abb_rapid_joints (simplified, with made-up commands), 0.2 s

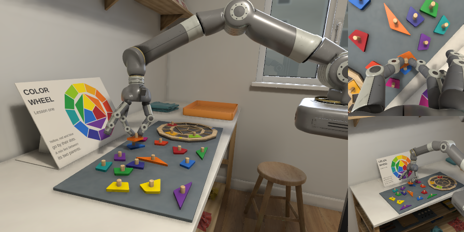R joints -15 58 13 61 -19 79 -55, 673 319 90, -17 20 -96, 60 80 6, 8, tips 0 -16 176, 30 106 171, 0 16 178, -30 105 170. Torso joints 711. Camera 121 934 341, 52 -82 -23, -84 -54 4
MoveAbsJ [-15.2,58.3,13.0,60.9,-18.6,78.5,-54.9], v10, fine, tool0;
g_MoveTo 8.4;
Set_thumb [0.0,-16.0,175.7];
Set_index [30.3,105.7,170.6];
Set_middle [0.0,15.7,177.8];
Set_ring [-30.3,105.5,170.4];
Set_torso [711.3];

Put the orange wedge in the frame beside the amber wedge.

MoveAbsJ [-10.7,59.4,14.0,59.2,-24.7,85.0,-72.7], v400, fine, tool0;
g_MoveTo 0.0;
Set_thumb [0.0,-11.7,174.2];
Set_middle [0.0,9.3,175.3];
Set_ring [-30.3,105.1,170.7];
